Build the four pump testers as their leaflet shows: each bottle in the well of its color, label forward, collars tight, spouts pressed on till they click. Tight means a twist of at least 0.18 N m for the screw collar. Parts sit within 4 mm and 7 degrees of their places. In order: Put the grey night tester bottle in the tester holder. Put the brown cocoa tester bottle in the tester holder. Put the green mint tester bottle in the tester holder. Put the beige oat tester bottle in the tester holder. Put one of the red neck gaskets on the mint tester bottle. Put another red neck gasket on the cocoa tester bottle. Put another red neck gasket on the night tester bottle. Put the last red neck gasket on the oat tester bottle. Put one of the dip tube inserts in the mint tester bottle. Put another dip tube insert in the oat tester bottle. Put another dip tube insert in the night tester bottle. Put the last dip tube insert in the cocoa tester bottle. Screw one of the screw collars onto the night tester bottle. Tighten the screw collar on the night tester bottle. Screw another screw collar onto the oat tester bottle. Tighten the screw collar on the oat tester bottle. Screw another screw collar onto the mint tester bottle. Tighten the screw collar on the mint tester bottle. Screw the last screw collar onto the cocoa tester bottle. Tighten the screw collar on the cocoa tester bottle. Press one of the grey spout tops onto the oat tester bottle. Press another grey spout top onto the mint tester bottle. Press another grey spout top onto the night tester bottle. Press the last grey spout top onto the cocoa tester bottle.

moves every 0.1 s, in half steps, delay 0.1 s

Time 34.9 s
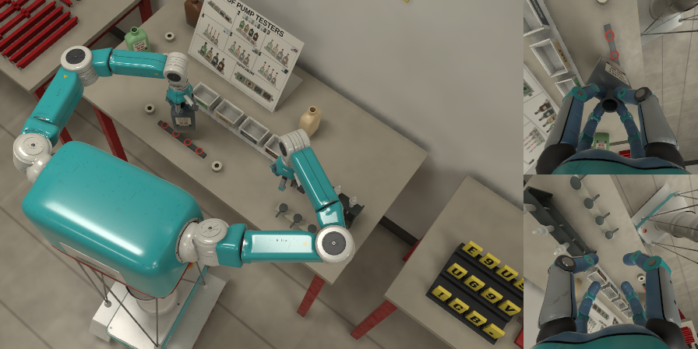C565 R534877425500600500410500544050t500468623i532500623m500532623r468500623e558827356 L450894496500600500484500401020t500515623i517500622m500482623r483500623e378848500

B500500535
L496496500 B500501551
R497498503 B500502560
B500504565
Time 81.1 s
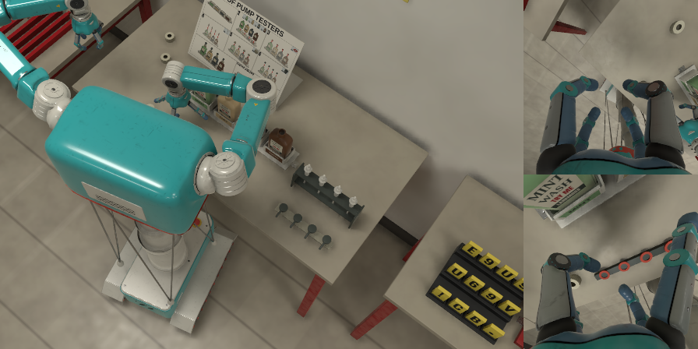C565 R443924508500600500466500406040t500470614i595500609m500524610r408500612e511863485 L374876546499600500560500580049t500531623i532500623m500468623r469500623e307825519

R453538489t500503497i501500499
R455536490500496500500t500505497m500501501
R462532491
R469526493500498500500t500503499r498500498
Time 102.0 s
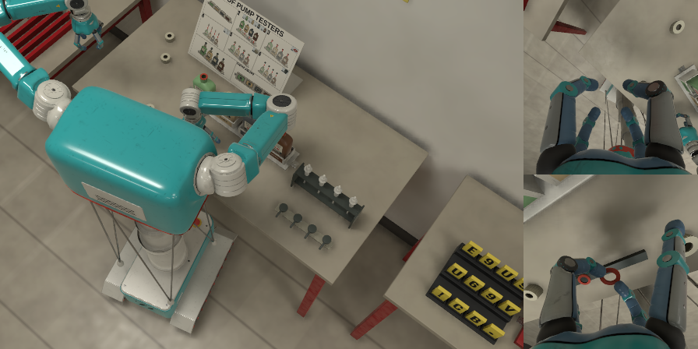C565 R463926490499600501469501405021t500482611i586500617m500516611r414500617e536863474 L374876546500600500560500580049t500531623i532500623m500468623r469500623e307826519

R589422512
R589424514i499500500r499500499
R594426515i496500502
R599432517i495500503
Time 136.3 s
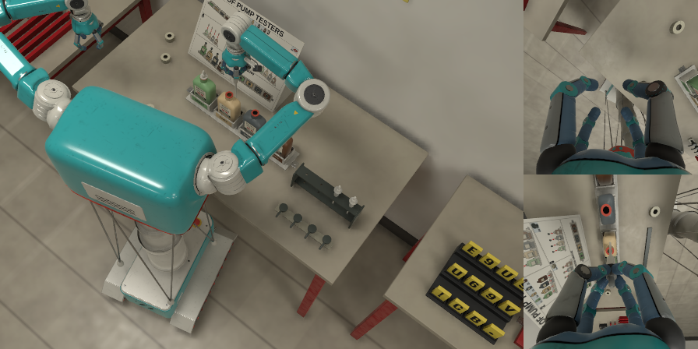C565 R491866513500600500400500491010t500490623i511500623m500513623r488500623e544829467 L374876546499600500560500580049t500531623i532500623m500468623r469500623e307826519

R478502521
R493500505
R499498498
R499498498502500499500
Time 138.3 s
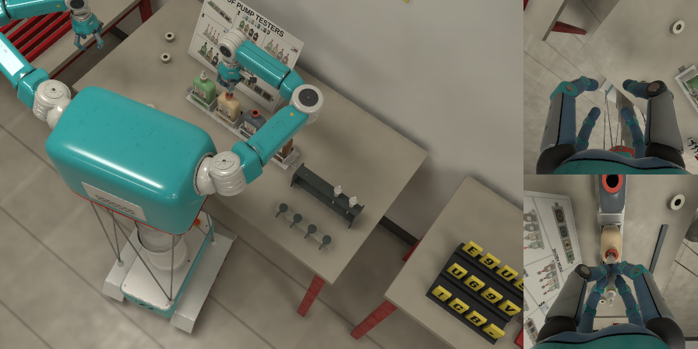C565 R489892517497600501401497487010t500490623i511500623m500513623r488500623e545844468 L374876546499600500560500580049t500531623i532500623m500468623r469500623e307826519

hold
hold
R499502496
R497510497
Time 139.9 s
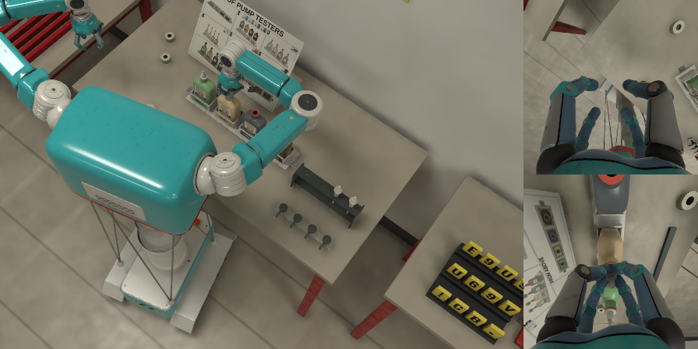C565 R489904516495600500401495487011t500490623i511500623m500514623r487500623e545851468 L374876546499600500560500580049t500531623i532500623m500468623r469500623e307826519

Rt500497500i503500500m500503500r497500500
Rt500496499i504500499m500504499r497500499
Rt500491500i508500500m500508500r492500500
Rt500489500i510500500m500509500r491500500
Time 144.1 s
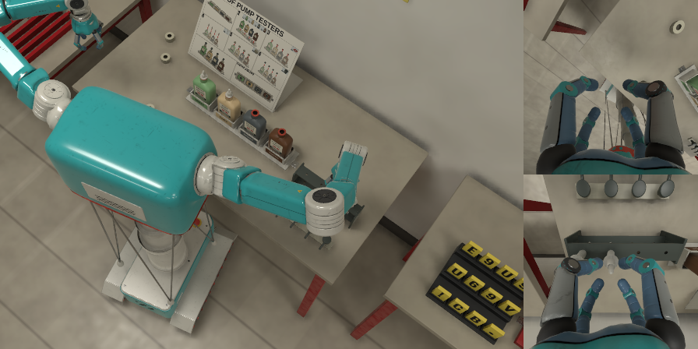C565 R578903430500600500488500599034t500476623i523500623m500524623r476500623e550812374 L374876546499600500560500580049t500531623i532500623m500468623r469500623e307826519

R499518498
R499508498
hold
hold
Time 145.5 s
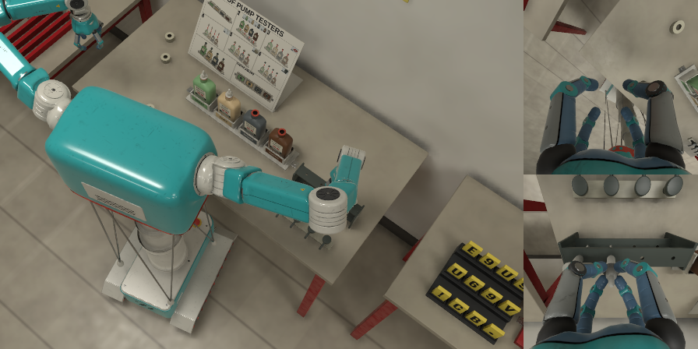C565 R577908430500600500488500599016t500485623i514500623m500514623r487500623e552814375 L374876546499600500560500580049t500531623i532500623m500468623r469500623e307826519

Rt500504501i499500500m500494500r501500500
Rt500501500i498500499m500498499r501500499
R500498500t500504498i492500496m500492496r508500496
Rt500508494i485500492m500486491r514500492
Rt500511493i482500490m500482489r518500490
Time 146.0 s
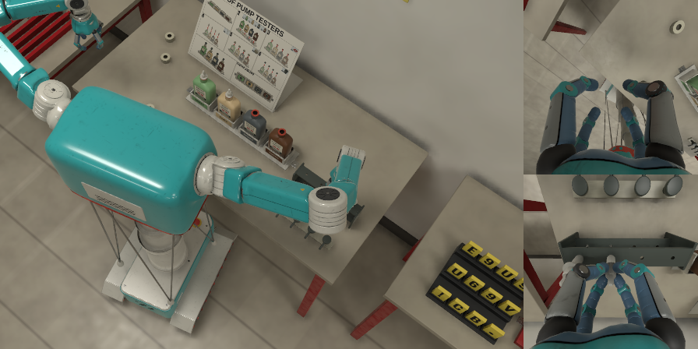C565 R577908430500600500488500599012t500487623i513500624m500512624r487500623e552814375 L374876546499600500560500580049t500531623i532500623m500468623r469500623e307826519

R499490498t500510494m500483490
R499476498r516500491
R500452500
R500424500
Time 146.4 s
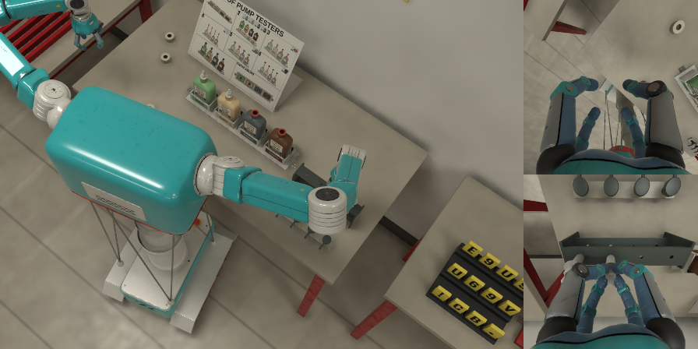C565 R577906430500600500488500599010t500488622i512500623m500511623r489500623e551813374 L374876546499600500560500580049t500531623i532500623m500468623r469500623e307826519

R499400498
R499384498
R489392511501492502500
R469416531501478502500e500504494
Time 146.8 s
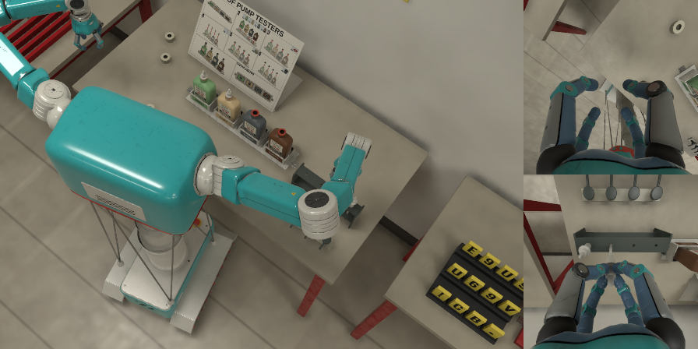C565 R578886430500600500488500599010t500488622i512500623m500511623r489500623e545808370 L374876546499600500560500580049t500531623i532500623m500468623r469500623e307826519

R444442554500464500500e518516508
R424460575500454500500
R412474588500444500500
R409480592500438500500
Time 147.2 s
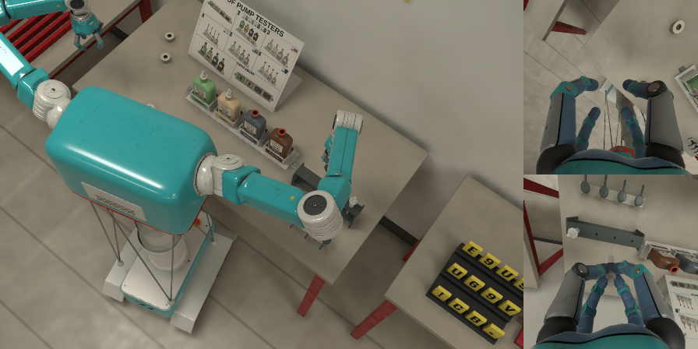C565 R564872443500600500459500591010t500488622i512500623m500511623r489500623e551812374 L374876546499600500560500580049t500531623i532500623m500468623r469500623e307825519

R407482592500434500500
R409482590500432500500
R409484592501430502500
R409486592501430502500
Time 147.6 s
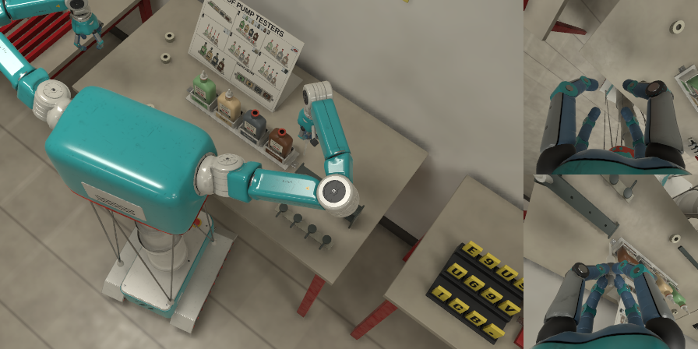C565 R545868463500600500420500561010t500488622i512500623m500511623r489500623e564824397 L374876546499600500560500580049t500531623i532500623m500468623r469500623e307825519

R407488592500432500500e522544653
R407490592500436500500e499528655
R407494591500440500500e483518647
R411498585501448502500e470502626
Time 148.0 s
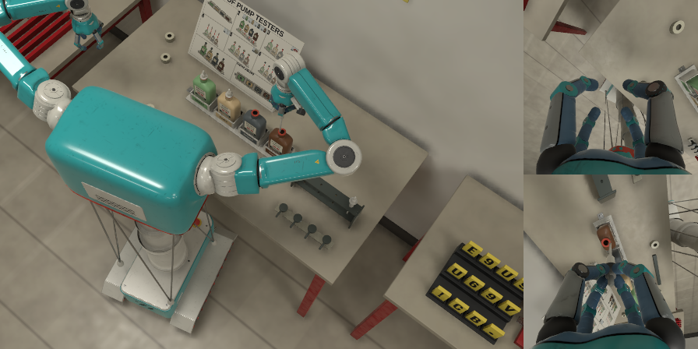C565 R528866481500600499402500521010t500488622i512500623m500511623r489500623e567830423 L374876546499600500560500580049t500531623i532500623m500468623r469500623e307826519

R425500572503460501500e465498602
R445502552502474499500e472504571
R467504530502484499500e481506544
R485502512
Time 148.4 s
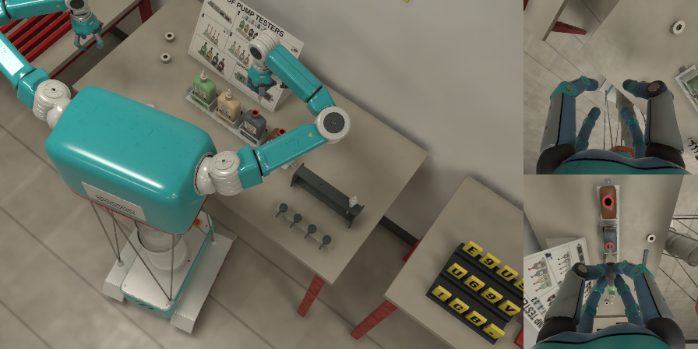C565 R512867497500600499401500490010t500488622i512500623m500511623r489500623e560831446 L374876546499600500560500580049t500531623i532500623m500468623r469500623e307826519

hold
hold
hold
hold
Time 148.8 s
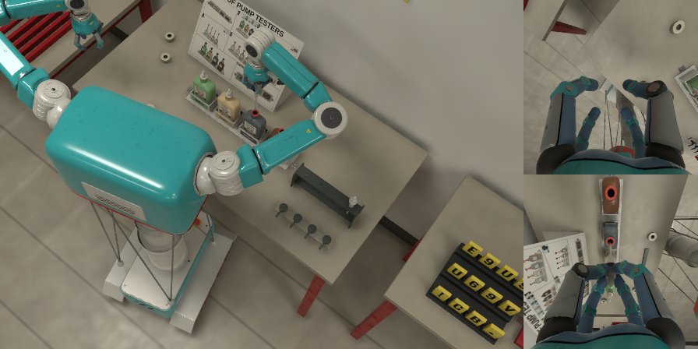C565 R510867499500600500401500487010t500488622i512500623m500511623r489500623e559831448 L374876546499600500560500580049t500531623i532500623m500468623r469500623e307825519

R500520500499500503500
R500548500
R500576500
R500590500
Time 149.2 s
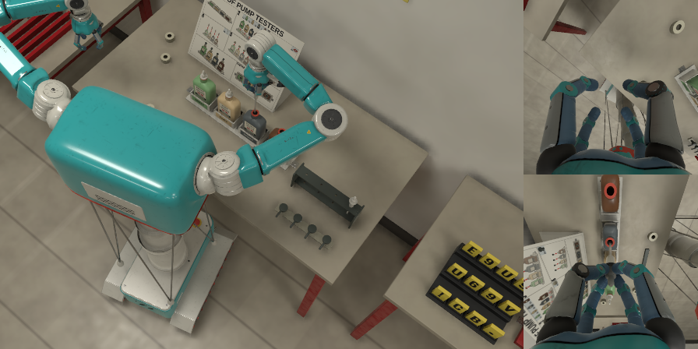C565 R510874499499600500401499487010t500488622i512500623m500511623r489500623e560836447 L374876546499600500560500580049t500531623i532500623m500468623r469500623e307825519

R499584498
R499562498500500500500
R499534498
R500510500
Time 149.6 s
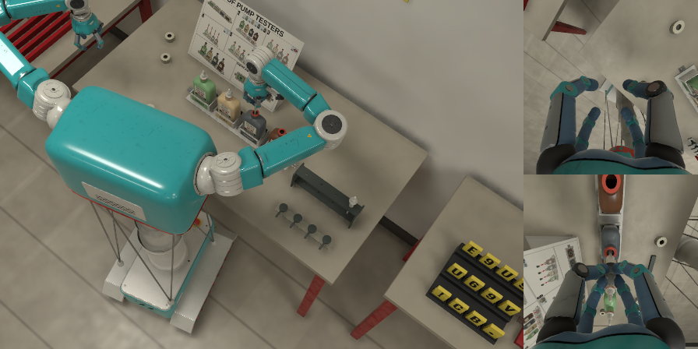C565 R510890499499600499401499487010t500488622i512500623m500511623r489500623e560843447 L374876546499600500560500580049t500531623i532500623m500468623r469500623e307825519

hold
R499498498
hold
hold
hold
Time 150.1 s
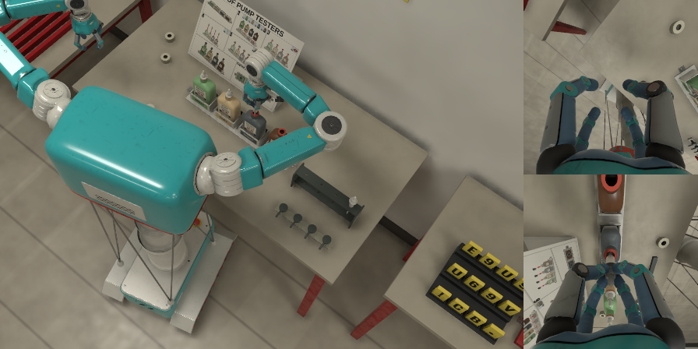C565 R510892499499600499401499487010t500488622i512500623m500511623r489500623e560844447 L374876546499600500560500580049t500531623i532500623m500468623r469500623e307825519

R499514498
R499532498
R499542498
R499544498
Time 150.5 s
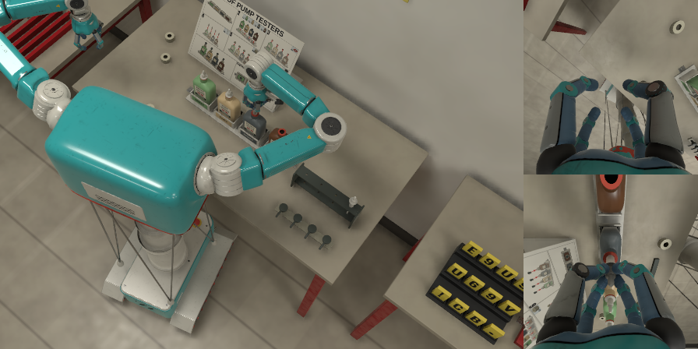C565 R510896499499600499401499487010t500488622i512500623m500511623r489500623e561846447 L374876546499600500560500580049t500531623i532500623m500468623r469500623e307825519

R499536498
R499524498
R499510498
hold
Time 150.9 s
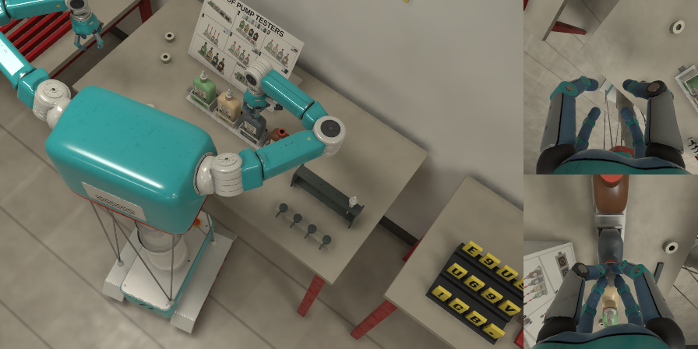C565 R510904499499600499401499487010t500488622i512500623m500511623r489500623e561850446 L374876546499600500560500580049t500531623i532500623m500468623r469500623e307825519

hold
Rt500507496i487500493m500488493r512500494
Rt500502499i495500498m500496498r504500498
Rt500499500i501500500m500501500r499500500
Rt500498500i502500500m500502500r498500500
Rt500497500i503500500m500503500r497500500
Rt500496500i504500500m500504500r496500500
Rt500491500i510500500m500510500r490500500
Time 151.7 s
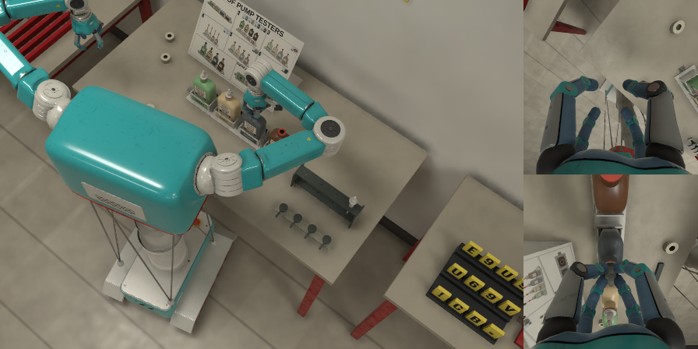C565 R510904499499600499401499487015t500485622i514500623m500514623r486500623e561851446 L374876546499600500560500580049t500531623i532500623m500468623r469500623e307825519

hold
hold
Rt500498501
R500494500t500499501
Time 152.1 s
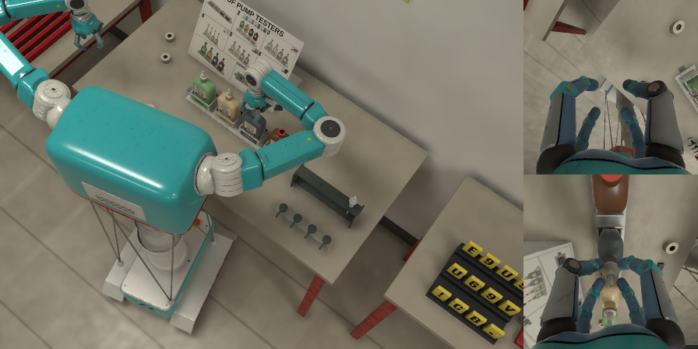C565 R510904499499600499401499487032t500477622i523500623m500523623r477500623e561851446 L374876546499600500560500580049t500531623i532500623m500468623r469500623e307825519

R500478500
R501460497500502500500
R510444487500510500500e506462489
R522440474500518500500
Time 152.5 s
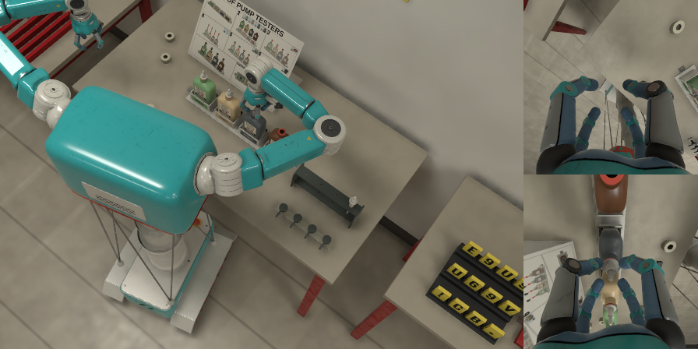C565 R511898498499600499401499488034t500476623i524500623m500524623r476500623e561846445 L374876546499600500560500580049t500531623i532500623m500468623r469500623e307826519

R546458452500526500500
R566482433500534500500
R580496419500540500500
R585500415500546500500
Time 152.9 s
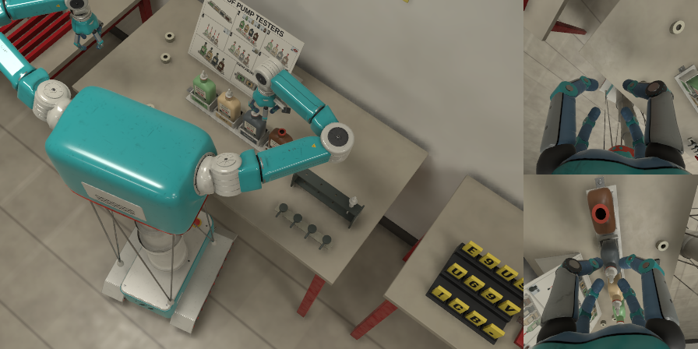C565 R522892487499600500401499510034t500476623i524500623m500524623r476500623e567840426 L374876546499600500560500580049t500531623i532500623m500468623r469500623e307826519

R584502413499550498500
R586502412499554498500
R588502412500556500500
R587502414500556500500
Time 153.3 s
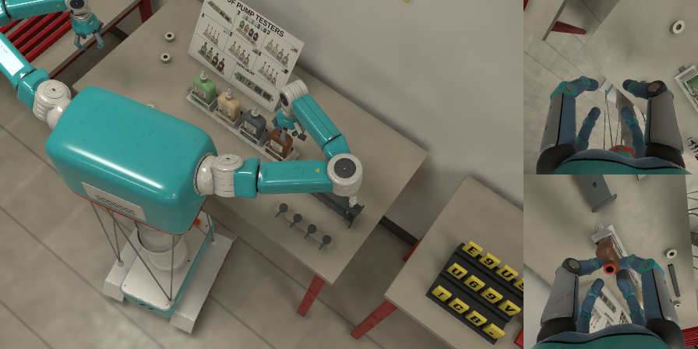C565 R538892471499600500409499542034t500476623i524500623m500524623r476500623e567833405 L374876546499600500560500580049t500531623i532500623m500468623r469500623e307826519

R587502414500556500500
R587504414498556501500
R588504412497556499500
R588502412499554498500
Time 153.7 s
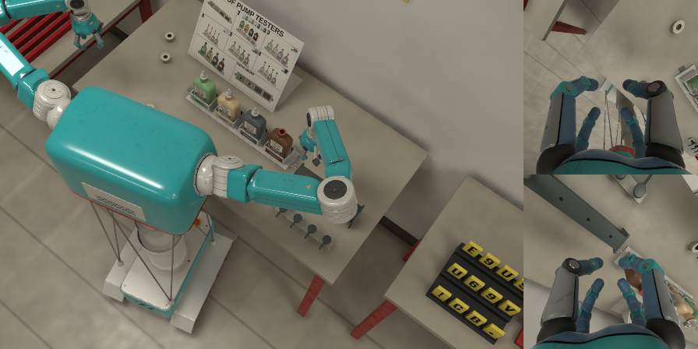C565 R557893453499600500434499576034t500476623i524500623m500524623r476500623e558819383 L374876546499600500560500580049t500531623i532500623m500468623r469500623e307826519

R588502414499550498500
R587502414500548500500e468476468
R584504418500542500500
R578506424499534498500
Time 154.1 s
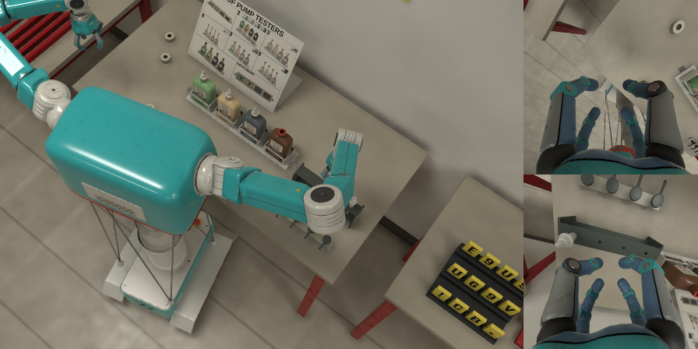C565 R578895432499600500472500596034t500476623i524500623m500524623r476500623e548810372 L374876546499600500560500580049t500531623i532500623m500468623r469500623e307826519

R558510441499524498500
R538510459500516500500
R520506479
hold
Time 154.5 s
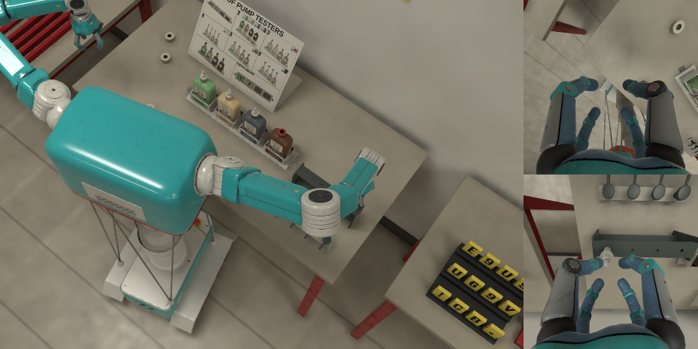C565 R589897420499600500488500599034t500476623i524500623m500524623r476500623e547809372 L374876546499600500560500580049t500531623i532500623m500468623r469500623e307826519

R500500500499500498500
hold
hold
hold
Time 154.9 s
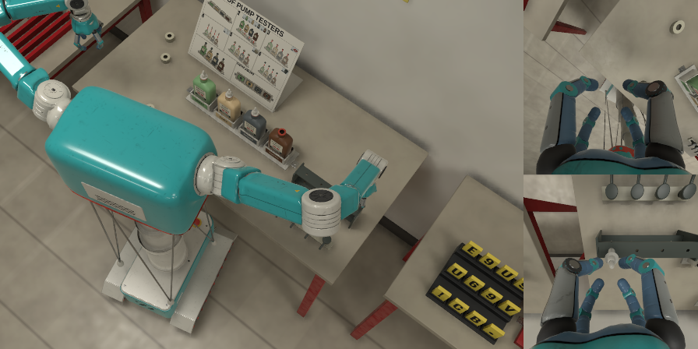C565 R589897420500600500488500599034t500476623i524500623m500524623r476500623e547809372 L374876546499600500560500580049t500531623i532500623m500468623r469500623e307826519

R498508501
R499522503
R499534503
R500538500
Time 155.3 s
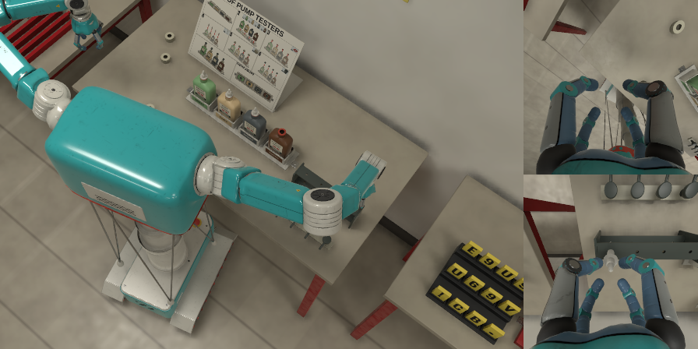C565 R589901421500600500488500599034t500476623i524500623m500524623r476500623e548810373 L374876546499600500560500580049t500531623i532500623m500468623r469500623e307826519

R500532500
R500524500
hold
R499502498501500502500
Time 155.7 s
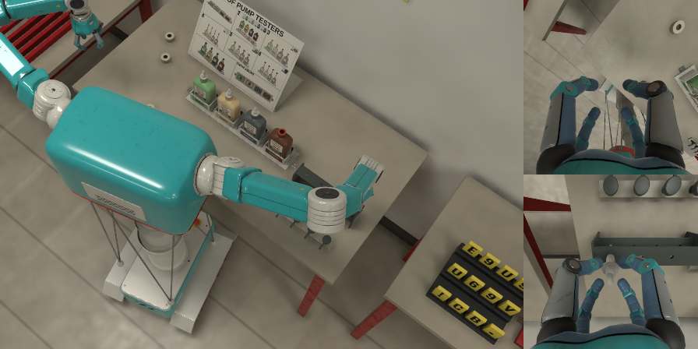C565 R589908421500600500488500599034t500476623i524500623m500524623r476500623e551813375 L374876546499600500560500580049t500531623i532500623m500468623r469500623e307826519

R499498498
hold
Rt500505500i495500500m500495500r504500500
Rt500506500r505500500
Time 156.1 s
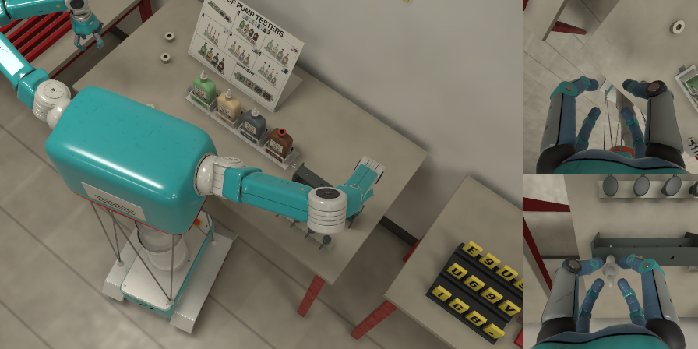C565 R589908421499600500488500599034t500477623i524500623m500524623r476500623e551813375 L374876546499600500560500580049t500531623i532500623m500468623r469500623e307826519

Rt500506500i494500500m500494500r505500500
Rt500506500i494500500m500494500r505500500
Rt500506500i494500500m500494500r505500500
Rt500506500i494500500m500494500r505500500
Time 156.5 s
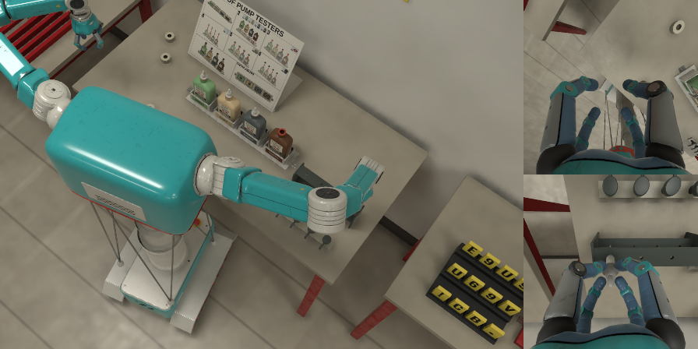C565 R589908421499600500488500599020t500484624i517500624m500517624r482500623e551813375 L374876546499600500560500580049t500531623i532500623m500468623r469500623e307826519

Rt500506500i494500500m500494500r505500500
Rt500506500i494500500m500494500r505500500
Rt500501499i494500499m500499499r506500500
Rt500504498i496500498m500494497r504500498
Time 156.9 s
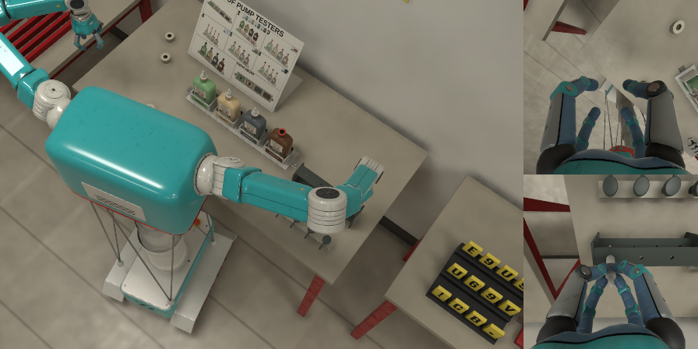C565 R589907421499600500488500599011t500489625i512500624m500514625r486500624e551813375 L374876546499600500560500580049t500531623i532500623m500468623r469500623e307826519

Rt500508495i490500494m500488493r510500494
Rt500513493i484500490m500482490r515500490
R500496500t500514492i483500489m500480489r517500490
R500482500t500513493i483500490
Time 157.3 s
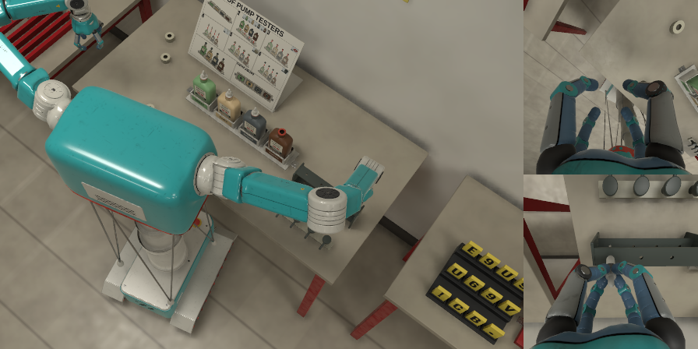C565 R589907421499600500488500599009t500490623i511500623m500513624r488500623e551813375 L374876546499600500560500580049t500531623i532500623m500468623r469500623e307826519

R499464498r516500491
R499438498m500482490
R499412498
R499392498
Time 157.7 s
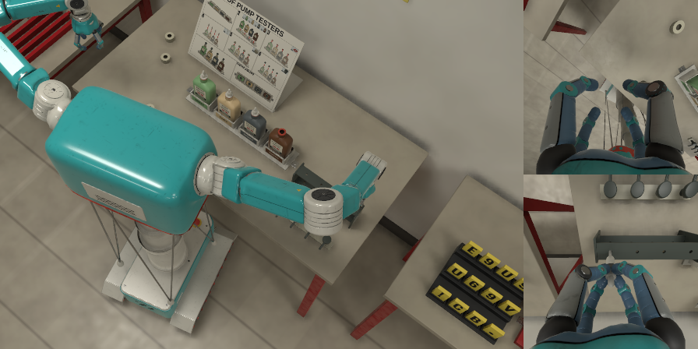C565 R589898421499600500488500599009t500490623i511500623m500513624r488500623e548810373 L374876546499600500560500580049t500531623i532500623m500468623r469500623e307826519

R497386503500496500500
R478404521500482500500
R457428545500468500500
R435452569500450500500
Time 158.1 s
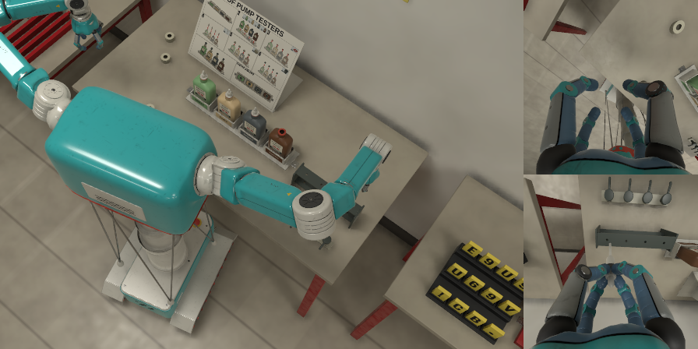C565 R586877424500600500479500598009t500490623i511500623m500512624r488500623e542806369 L374876546499600500560500580049t500531623i532500623m500468623r469500623e307826519

R420470585500436500500
R412480593500428500500
R410484594500424500500
R410484594500420500500
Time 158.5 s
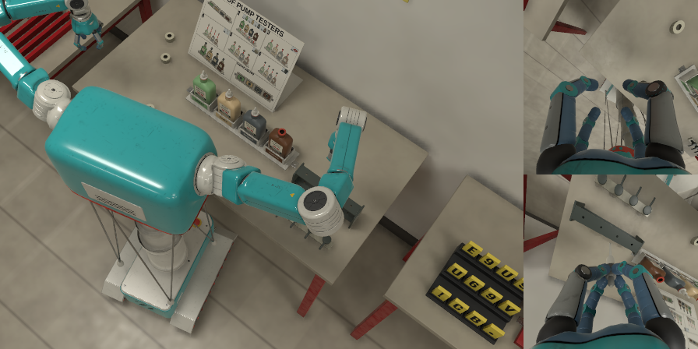C565 R569870442500600500436500577009t500490623i511500623m500512624r488500623e547809372 L374876546499600500560500580049t500531623i532500623m500468623r469500623e307826519

R410484594500418500500
R410484594501420502500
R410484594501424502500e559564623
R413486590502434499500
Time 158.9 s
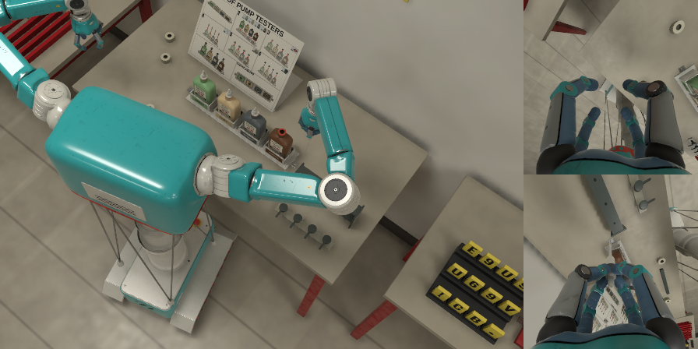C565 R548867465499600500402500521009t500490623i511500623m500513624r488500623e564824396 L374876546499600500560500580049t500531623i532500623m500468623r469500623e307826519

R418488586502444499500
R437496564500460500500
R457504543501474502500
R478504521501488502500
